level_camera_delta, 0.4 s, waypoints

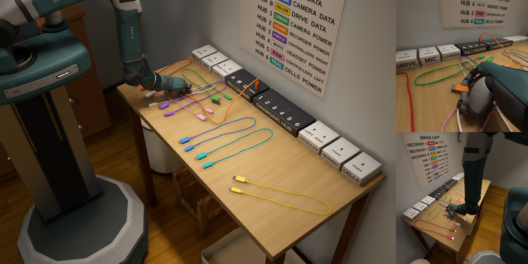R -115 897 1210, 15 77 62, 97 -1 -22, 2, tips 11 36 102, 17 63 109, 6 45 63. Base. Camera 897, -3 68 73, 100 5 0

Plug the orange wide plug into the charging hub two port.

R502504503524513493498t507502502i502488495m500500500 B500500501
